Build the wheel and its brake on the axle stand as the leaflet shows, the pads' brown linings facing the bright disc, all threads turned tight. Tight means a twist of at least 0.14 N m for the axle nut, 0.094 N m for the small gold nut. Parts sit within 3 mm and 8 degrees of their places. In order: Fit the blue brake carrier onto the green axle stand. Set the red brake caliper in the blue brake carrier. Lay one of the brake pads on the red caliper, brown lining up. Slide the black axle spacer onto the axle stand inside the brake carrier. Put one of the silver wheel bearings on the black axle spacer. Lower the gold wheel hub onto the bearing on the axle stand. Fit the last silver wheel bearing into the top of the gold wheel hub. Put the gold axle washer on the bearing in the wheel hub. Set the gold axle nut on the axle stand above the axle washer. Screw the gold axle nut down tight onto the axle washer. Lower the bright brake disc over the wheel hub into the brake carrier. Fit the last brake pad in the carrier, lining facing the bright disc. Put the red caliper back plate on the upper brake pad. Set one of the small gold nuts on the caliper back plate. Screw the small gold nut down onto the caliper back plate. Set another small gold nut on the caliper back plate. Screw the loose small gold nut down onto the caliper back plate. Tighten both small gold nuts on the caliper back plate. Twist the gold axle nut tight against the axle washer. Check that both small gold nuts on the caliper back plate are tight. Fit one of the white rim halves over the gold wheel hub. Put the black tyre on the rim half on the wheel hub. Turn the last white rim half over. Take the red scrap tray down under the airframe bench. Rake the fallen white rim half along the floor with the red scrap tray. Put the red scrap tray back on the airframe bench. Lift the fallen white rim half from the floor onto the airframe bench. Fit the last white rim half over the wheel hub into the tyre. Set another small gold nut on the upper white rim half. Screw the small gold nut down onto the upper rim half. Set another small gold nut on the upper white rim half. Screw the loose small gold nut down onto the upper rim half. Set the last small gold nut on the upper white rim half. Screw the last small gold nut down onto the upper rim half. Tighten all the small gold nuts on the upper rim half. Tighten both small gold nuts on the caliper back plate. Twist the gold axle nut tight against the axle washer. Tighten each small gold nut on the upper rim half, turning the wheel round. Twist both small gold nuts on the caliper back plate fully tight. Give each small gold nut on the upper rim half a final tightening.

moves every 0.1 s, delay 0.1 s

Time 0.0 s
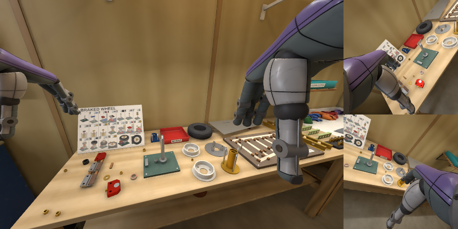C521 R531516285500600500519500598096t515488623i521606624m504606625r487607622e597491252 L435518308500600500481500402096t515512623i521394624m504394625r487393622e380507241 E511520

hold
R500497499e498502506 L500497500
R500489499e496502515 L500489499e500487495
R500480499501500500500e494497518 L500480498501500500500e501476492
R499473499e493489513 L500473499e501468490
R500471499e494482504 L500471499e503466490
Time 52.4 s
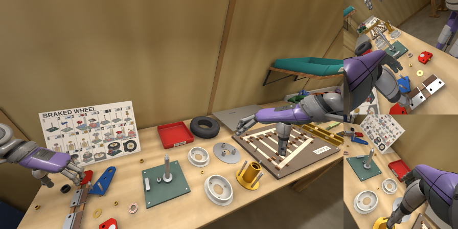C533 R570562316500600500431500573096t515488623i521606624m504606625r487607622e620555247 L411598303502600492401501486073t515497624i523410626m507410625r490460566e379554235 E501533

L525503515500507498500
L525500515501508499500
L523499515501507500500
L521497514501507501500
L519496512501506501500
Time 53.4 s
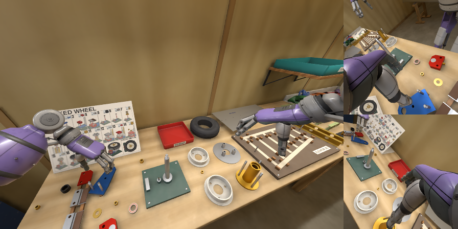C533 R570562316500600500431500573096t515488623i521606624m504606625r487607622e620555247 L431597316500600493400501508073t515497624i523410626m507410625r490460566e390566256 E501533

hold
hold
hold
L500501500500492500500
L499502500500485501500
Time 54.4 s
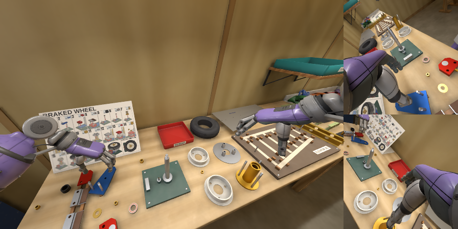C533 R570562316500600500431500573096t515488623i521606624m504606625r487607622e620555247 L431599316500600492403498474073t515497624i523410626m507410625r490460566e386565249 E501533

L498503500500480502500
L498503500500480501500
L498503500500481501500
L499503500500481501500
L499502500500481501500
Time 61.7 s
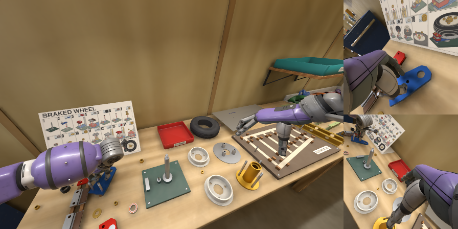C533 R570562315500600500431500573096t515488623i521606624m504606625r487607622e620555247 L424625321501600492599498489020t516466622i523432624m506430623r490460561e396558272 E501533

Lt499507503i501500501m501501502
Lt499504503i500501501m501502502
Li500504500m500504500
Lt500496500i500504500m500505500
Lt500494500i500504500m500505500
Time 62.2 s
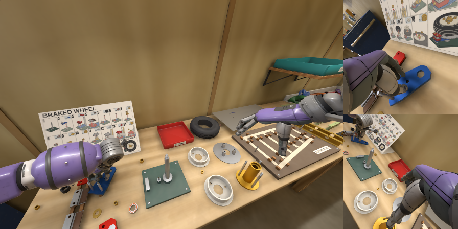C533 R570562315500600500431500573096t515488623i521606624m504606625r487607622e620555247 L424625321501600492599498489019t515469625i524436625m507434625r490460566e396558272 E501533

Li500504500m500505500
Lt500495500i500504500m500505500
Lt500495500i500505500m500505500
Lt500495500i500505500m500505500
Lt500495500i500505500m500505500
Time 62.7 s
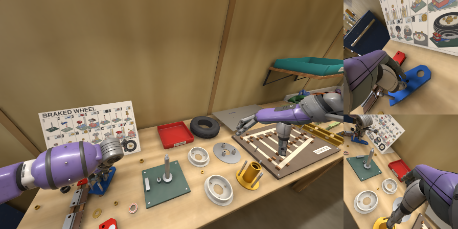C533 R570562315500600500431500573096t515488623i521606624m504606625r487607622e620555247 L424625321501600492599498489005t515462625i524442625m507442625r490460566e396558272 E501533

Lt500506500i500497500m500497500
Lt500513500i500490500m500490500
Lt500518500i500484500m500485500
Lt500518500i500483500m500483500
Lt500518500i500483500m500483500
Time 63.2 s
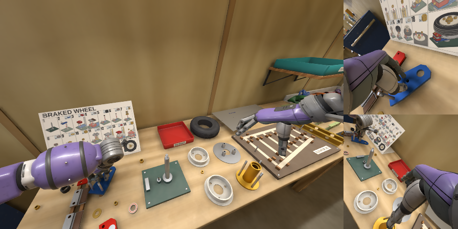C533 R570562315500600500431500573096t515488623i521606624m504606625r487607622e620555247 L424625321501600492599498489020t515470625i524436625m507435625r490460566e396558272 E501533

Lt500518500i500483500m500483500
Lt500515500i500485500m500486500
Lm500491500
hold
hold
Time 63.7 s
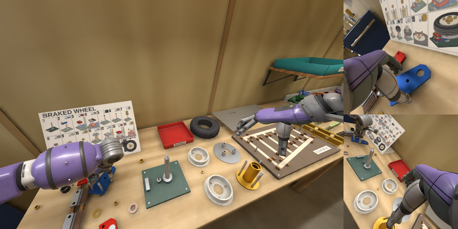C533 R570562315500600500431500573096t515488623i521606624m504606625r487607622e620555247 L424625321501600492599498489069t515495625i524411626m507411626r490460566e396558272 E501533

hold
hold
L500504500
L500508500
L500510500
L500509501501501500500
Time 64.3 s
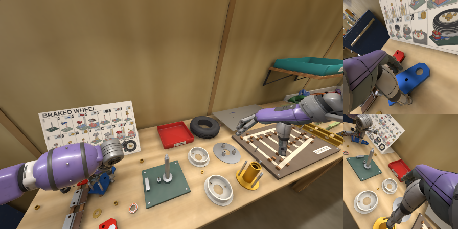C533 R570562315500600500431500573096t515488623i521606624m504606625r487607622e620555247 L424628321501600492599498489072t515496625i524410625m507410625r490460566e397559272 E501533

L500506500
L500503500
hold
hold
Lt500498500i500505500m500505500
hold
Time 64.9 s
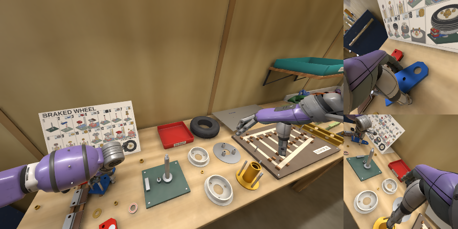C533 R570562315500600500431500573096t515488623i521606624m504606625r487607622e620555247 L424629322501600493599499488072t515496625i524410625m507410625r490460566e397560272 E501533

Lt500497500i500505500m500505500
Li500506500m500505500
Lt500498499m500505499
Lt500498499i500506500m500500499
Lt500496500i500506500m500498500
Lt499495500
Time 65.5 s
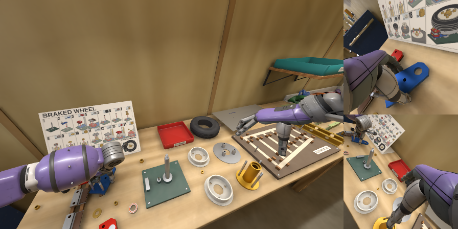C533 R570562315500600500431500573096t515488623i521606624m504606625r487607622e620555247 L424629322500600493599499488062t516493624i524415625m507417625r490460566e397560272 E501533

Lt499499500i500505500
Li500505500
Lt500499500i500501500m500501500
Lt500490500i499504500m500504499r500500499
Lt501482499i499508500m499508499r500500497
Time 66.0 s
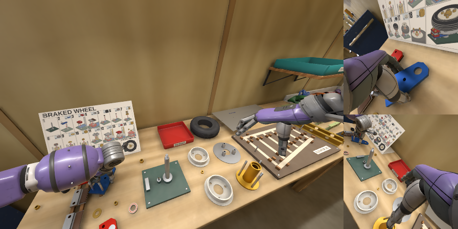C533 R570562315500600500431500573096t515488623i521606624m504606625r487607622e620555247 L424629322500600493599499488060t515491624i524418625m507415625r490460566e397560272 E501533

Lt501479497i499511499m499510498
Li499512499r500500497
Lt501481497i499513499m500512498r500500497
L501501499499500499500
Lr500500497
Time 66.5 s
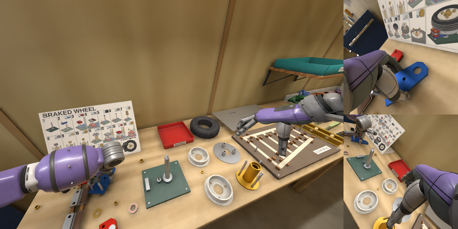C533 R570562315500600500431500573096t515488623i521606624m504606625r487607622e620555247 L424629322500600493599499488056t515487624i524418625m506416625r490460561e397560272 E501533

hold
L501500500t500480497r500499497
L501497500
L500494500
L499492500r500499499
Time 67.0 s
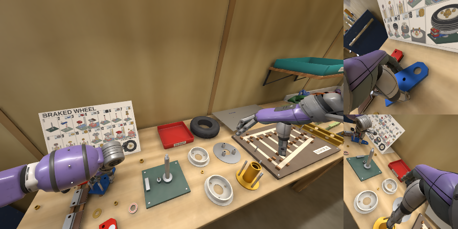C533 R570562315500600500431500573096t515488623i521606624m504606625r487607622e620555247 L424629321501600492599498488055t515488624i524419625m506417625r490459557e397560272 E501533

L500492500
L500491500
L500493500r500499499
L500496500
hold
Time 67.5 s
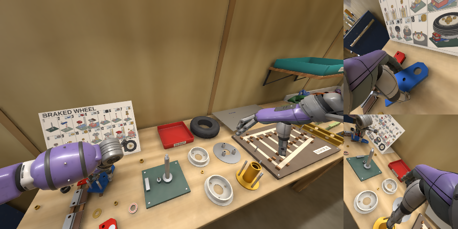C533 R570562315500600500431500573096t515488623i521606624m504606625r487607622e620555247 L424625321501600492599498488055t515488624i524419625m506417625r490458556e396559272 E501533

hold
hold
L502486501500501500500e498491502
L506472503501503500500
L515466508501508500500
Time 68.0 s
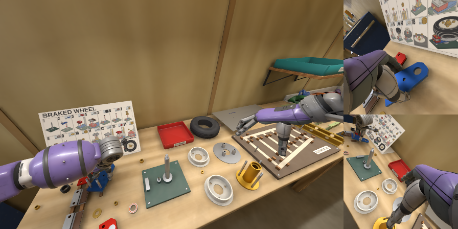C533 R570562315500600500431500573096t515488623i521606624m504606625r487607622e620555247 L425622322501600493599498487055t514488624i524419625m506417625r490457556e396558272 E501533

L525471512501513500500
L532474516501516500500e511486519
L534476517501518499500e513482521
L535477516501519499500e513480520
L535477514502519500500e514482519
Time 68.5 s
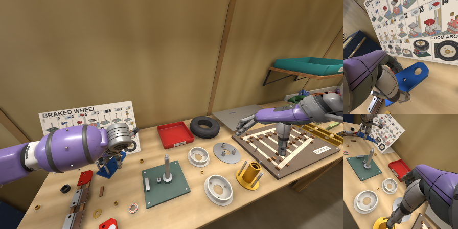C533 R570562316500600500431500573096t515488623i521606624m504606625r487607622e620555247 L439607329500600495592498462055t514488624i524419625m506417625r490457556e399551280 E501533

L535477510502519500500e513486516
L535477506502519499500e512489513
L534478502501518499500e511487511
L535477498502519499500e510481511
L535477493502519500500e510481510
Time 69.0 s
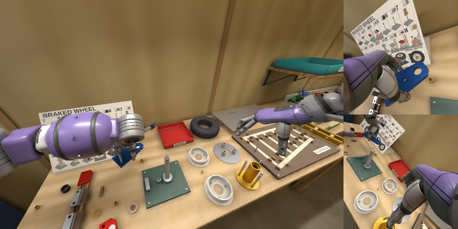C533 R570562316500600500431500573096t515488623i521606624m504606625r487607622e620555247 L457596333499600498574499433055t514488624i524419625m506417625r490457556e406543288 E501533

L534478488501519500500e510485509
L534477484501519499500e509480508
L532478481501518499500e510478508
L532477480502518500500e512480508
L532479479501518500500e513477508
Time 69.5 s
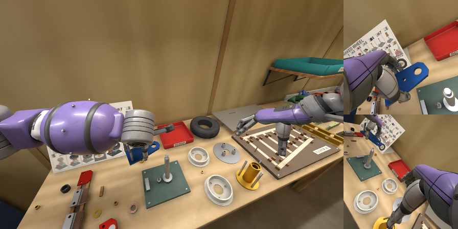C533 R570562316500600500431500573096t515488623i521606624m504606625r487607622e620555247 L475584325500600501548501412055t514488624i524419625m506417625r490457556e411533292 E501533

L528488482501516499500e512481506
L521498487501512499500e511492505
L511501493
L504501497500502500500
hold
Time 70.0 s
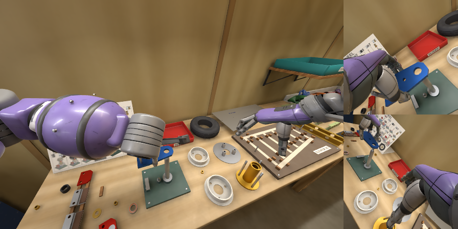C533 R570562315500600500431500573096t515488623i521606624m504606625r487607622e620555247 L485580318501600503528503404055t514488624i524419625m506417625r490457555e417526295 E501533

hold
L499504502499499500500
L499508503499499501500
L499511503499499501500
L500512501
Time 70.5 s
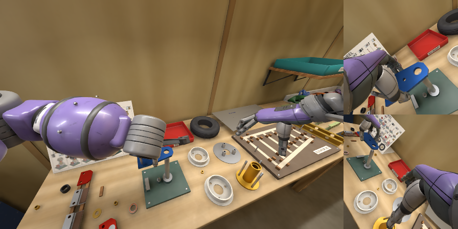C533 R570562315500600500431500573096t515488623i521606624m504606625r487607622e620555247 L485582319500600502529502404055t514488624i524419625m506417625r490457555e417527296 E501533

L500513500
L500512500
L500508499
hold
hold
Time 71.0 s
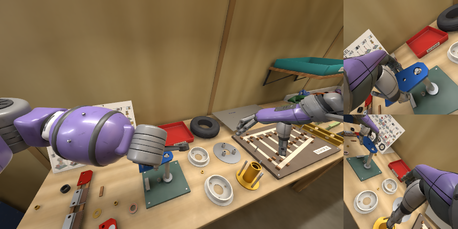C533 R570562315500600500431500573096t515488623i521606624m504606625r487607622e620555247 L485588319500600502529502404055t514488624i524419625m506417625r490457556e418531296 E501533

hold
L500502500
L500505501
L500506500
L500505500500501499500
hold
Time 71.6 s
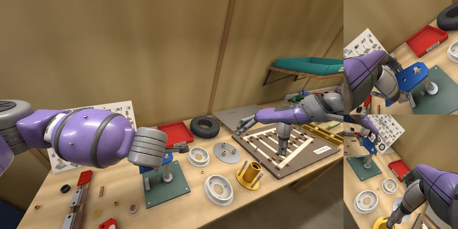C533 R570562315500600500431500573096t515488623i521606624m504606625r487607622e620555247 L485590319500600502529502404055t514488624i524419625m506417625r490457556e418532296 E501533

hold
hold
L500506500
L500513500e502505500
L500517500e502507500
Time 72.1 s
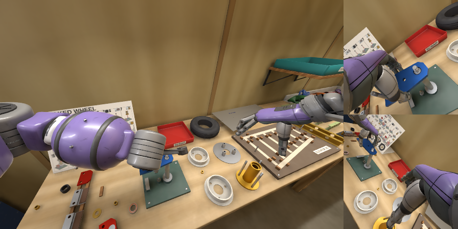C533 R570562315500600500431500573096t515488623i521606624m504606625r487607622e620555247 L485592319500600502528502404055t514488624i524419625m506417625r490457556e417533296 E501533

L500517500e502508500
L500517499e501509500
L500516500t502479497m500510499
L500516500
L500516500
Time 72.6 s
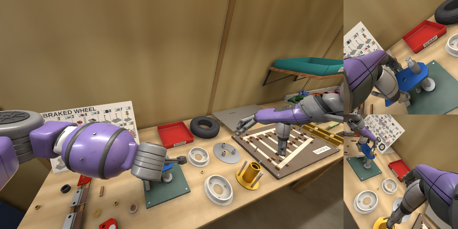C533 R570562316500600500431500573096t515488623i521606624m504606625r487607622e620555247 L485602319500600502528502404055t514488624i524419625m507417626r490457556e418538296 E501533

L500516499
L500516500
L500516500
L500516500e502507500
L500516500e502506500
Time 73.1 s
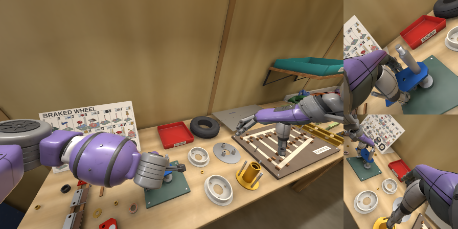C533 R570562316500600500431500573096t515488623i521606624m504606625r487607622e620555247 L485610319500600502528502404055t514488624i524419625m507417626r490457556e419543295 E501533

L500516500e502507500
L500515500e501509499
L500515499e501508499
L500510499
hold
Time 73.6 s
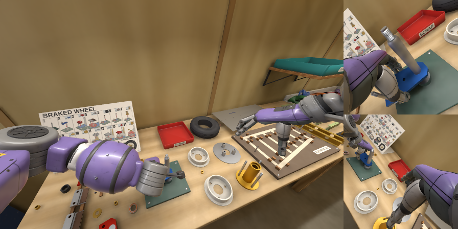C533 R570562316500600500431500573096t515488623i521606624m504606625r487607622e620555247 L485619319500600502528502404055t515488624i524419625m507417626r490457556e420547295 E501533

hold
hold
L500502501500500501500
L500504501500500502500
L500505500500500502500
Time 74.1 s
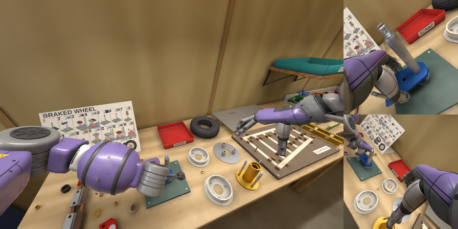C533 R570562316500600500431500573096t515488623i521606624m504606625r487607622e620555247 L485620319500600502528502404055t515488624i524419625m507417626r490457556e421548295 E501533

L500505500
hold
hold
hold
L500502500500500502500
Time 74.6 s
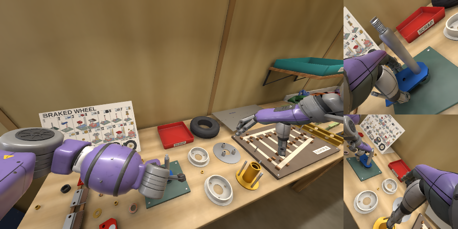C533 R570562316500600500431500573096t515488623i521606624m504606625r487607622e620555247 L485622319498600502528502404055t515488624i524419625m507417626r490457556e422549295 E501533

L500505500499500503500
L500506500
L500505500500500501500
hold
hold
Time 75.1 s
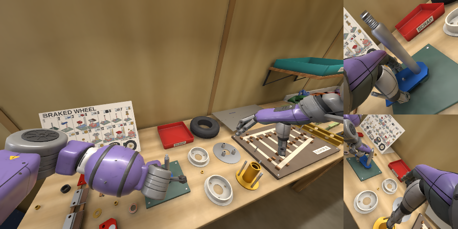C533 R570562316500600500431500573096t515488623i521606624m504606625r487607622e620555247 L485624319495600502528503404055t515488624i524419625m507417626r490457556e423550296 E501533

Lt503479497m499510498
hold
L500501500t502484498i499508499m499508498
Lt500495500i500503500m500503500
Lt499500500i500499500m501499500
Lt500501500i500498500m501498500
Lt500501500i500498500m500498500
Lt500502500i500498500m500498500
Lt500505500i500495500m500495500r500501502
Li500495500m500496500r500501505
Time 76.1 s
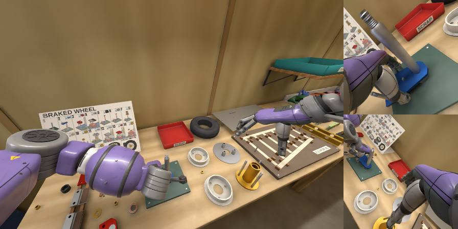C533 R570562316500600500431500573096t515488623i521606624m504606625r487607622e620555247 L485624319495600501528503404061t515491624i524416625m507415626r490457556e424551296 E501533

Lr500501505
Lt500501500r500501506
Lr500501505
Lr500501504
hold
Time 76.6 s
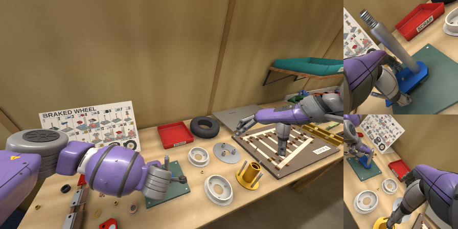C533 R570562316500600500431500573096t515488623i521606624m504606625r487607622e620555247 L485624319495600501528503404070t515496624i524412625m507411626r490459563e424551296 E501533

Lr500500501
Lr500500501
hold
Rr500498500
Ri501500500m501500500r500480501
Ri502500500m502500500r501448487
Ri502500500r502439457
Rr502460448
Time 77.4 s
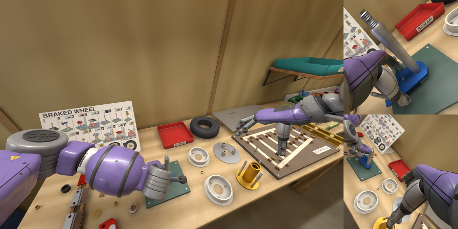C533 R570562316500600500431500573096t515488623i522605624m505606625r488580621e620555247 L485624319495600502528503404070t515496624i524412625m507411626r490460566e424551296 E501533

Rr502488463
Rr501499488
Rr500500495
R498501501t500503501i500494501m500497500 L500498500
R485505504500501500500t500508501i500492501m500492500 L500490500
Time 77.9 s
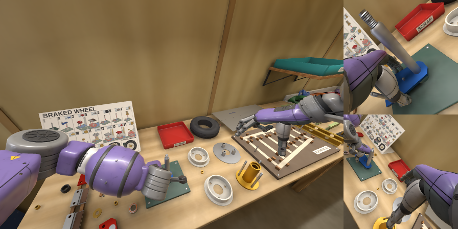C533 R570562316500600500431500573096t515488623i523606624m506606625r490540569e620555247 L485624319495600502528503404070t515496624i524412625m507411626r490460566e424551296 E501533

R470510507t500512501i501493501m500488500 L500479500e497487503
R458514510500502500500t500506500i501495500m500495500 L498467501500501500500e493479503
R451517512500502500500t500504500i500496500m500495500 L495460501500503500500e488474500
R448517512500502500500t500508501i500496500m500496500r500500499 L486461500499509500500
R448517512501502500500t500502500i500499500m500498500 L477467499499515500500
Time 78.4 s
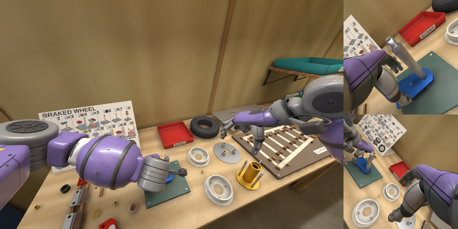C533 R554568319500600500433500574082t515498624i524595625m506596625r490540567e613561258 L484611319496600502526503404070t515496624i524411625m507411626r490460566e421543296 E501533

R447518512501503500500 L472473499499518499500
R447518512 L471477500499519499500
R448518512500502500500 L471478500499519499500
R449518512500503500500 L471478500499519499500e459482458
R448518510 L470478500499519499500e463485455
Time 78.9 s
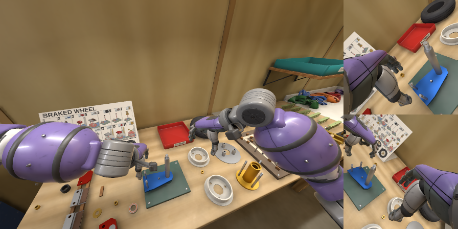C533 R527577326500600500436501577078t515501624i524593626m506594625r490540566e595569274 L471597319497600501496501400070t515496624i524411625m507411626r490460566e398531282 E501533

R449518506501502501500 L470479500499519500500e468488455
R451518500501502501500 L471479500499519500500
R454518494501503500500 L472479500499519499500
R456519487500503500500 L471478500499519499500
R459517481 L471479500500519500500
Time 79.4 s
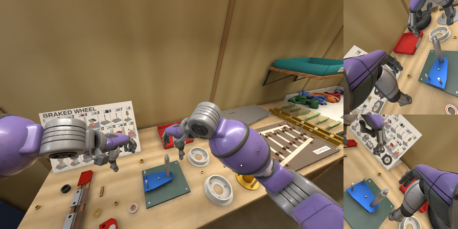C533 R501587328500600500440500580078t515501624i524593626m506594625r490540566e575575282 L456586319498600500462500407070t515496624i524411625m507411626r490460566e382526259 E501533

R463516476500502500500 L471479501500519500500
R466516472500502500500 L471478501499520500500
R468515470500502500500e479508499 L473479500499519499500
R469515469500502500500e483504502 L477482499499516499500
R471515468500502500500e480505500 L486489499499510500500
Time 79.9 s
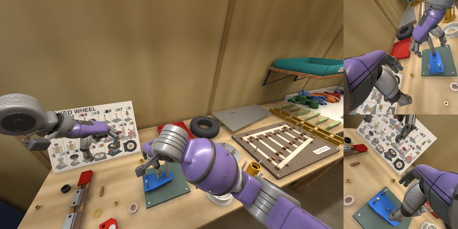C533 R482595316500600500443500582078t515501624i524593626m506594625r490540566e561581282 L441575319500600500434500425070t515496624i524411625m507411626r490460566e377527245 E501533

R471515468500502500500 L495496500
R471514468 L500500500500501500500
R471515468500502500500 L500501500
R471515468
R470514468500502500500e472507490
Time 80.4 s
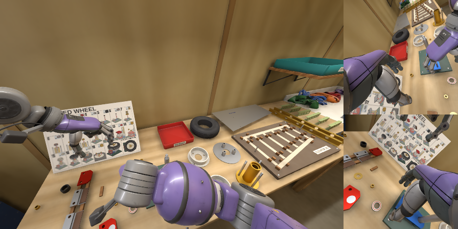C533 R466603299500600500446500584078t515501624i524593626m506594625r490540566e548585279 L437572319500600500427500431070t515496624i524411625m507411626r490460566e376527243 E501533

R470514468e473498499
R471514469500502501500e474490506
R473514471e475493502
R477511475500501500500e476499494
R486507484
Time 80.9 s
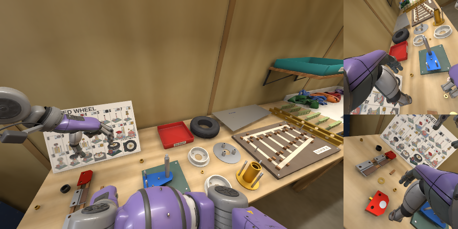C533 R451610283500600501449500586078t515501624i524593626m506594625r490540566e534585278 L437572319500600500427500431070t515496624i524411625m507411626r490460566e376527243 E501533

hold
hold
hold
hold
R501515499500501500500
